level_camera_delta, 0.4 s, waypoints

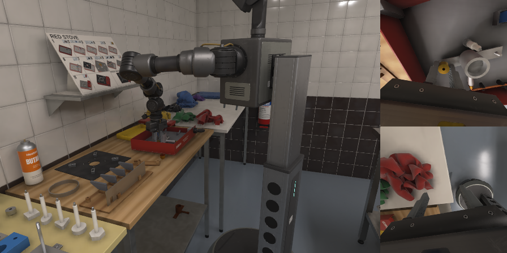R 275 380 1648, -8 98 15, 93 13 -34, 76. L -189 469 1233, 0 100 0, 73 0 69, 25. Camera 513, -1 30 95, 100 2 0

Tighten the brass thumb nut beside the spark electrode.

R501501500 L500500501500607500496
